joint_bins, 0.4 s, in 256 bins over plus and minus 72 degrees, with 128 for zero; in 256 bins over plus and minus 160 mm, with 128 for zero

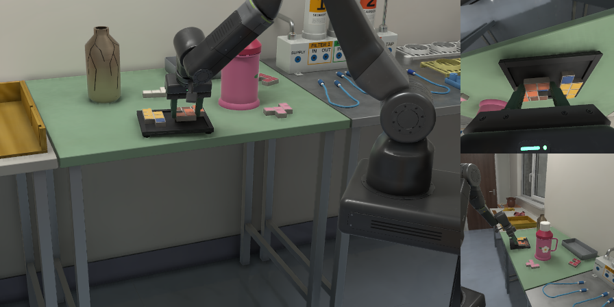R joints -8 42 93 -40 41 97, 618 -64 47, 24 -39 -89, 85 53 -1, 51. Torso joints 375. Base. Camera -55 1511 680, 30 -87 -40, -94 -34 2

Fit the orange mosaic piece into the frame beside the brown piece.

128 129 129 126 126 130 91 128 128 128 128
